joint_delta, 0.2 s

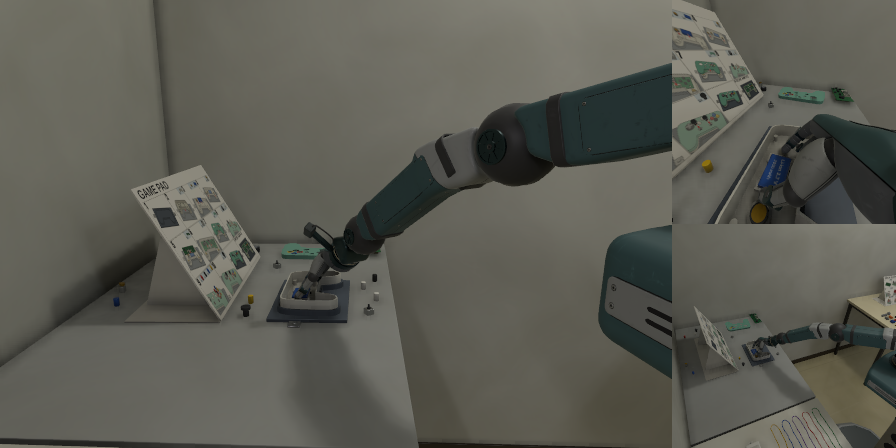R joints -23 94 32 3 53, 804 354 810, 18 60 -78, 96 -29 0, 39, tips 15 9 125, 15 81 125, 7 45 62. Torso joints 717. Base. Camera -160 439 1178, 96 -16 -23, -16 -99 -1

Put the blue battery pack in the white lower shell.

R500486519495502502t499498500i500500500m500500500 B500500500
